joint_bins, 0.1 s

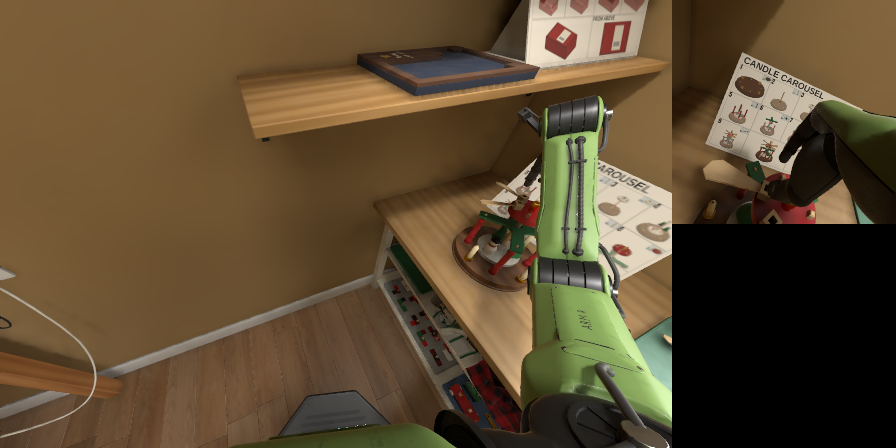R joints 49 45 83 -107 56, 552 -566 296, 18 -6 -98, 14 -99 9, 13, tips 15 27 125, 16 67 126, 6 44 74, -10 40 66. Torso joints 668. Base. Camera 129 -8 642, 68 -6 -73, -9 -100 0

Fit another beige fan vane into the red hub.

128 128 128 128 128 36 128 128 128 128 128 128 128 128 128 128 128 128 128 129 128 124
